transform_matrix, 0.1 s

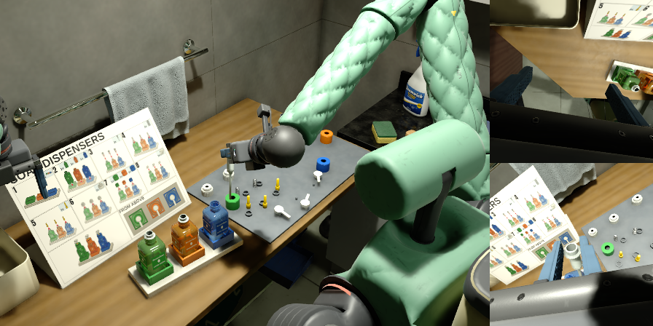R 543 75 1082, 85 4 -52, -8 -97 -21, 25. L 598 558 1137, 0 0 -100, 0 -100 0, 110. Camera -268 643 1776, 64 -48 -59, -60 -80 -1
right matrix: 0.518 -0.084 0.852 0.543 -0.222 -0.974 0.039 0.075 0.826 -0.209 -0.523 1.082; gripper: 0.025
left matrix: 1.000 0.001 -0.003 0.598 0.001 -1.000 0.000 0.558 -0.003 0.000 -1.000 1.137; gripper: 0.110

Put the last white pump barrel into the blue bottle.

right matrix: 0.366 0.002 0.931 0.533 -0.061 -0.998 0.026 0.117 0.929 -0.067 -0.365 1.108; gripper: 0.020
left matrix: 1.000 0.002 -0.002 0.598 0.002 -1.000 0.001 0.558 -0.002 -0.001 -1.000 1.137
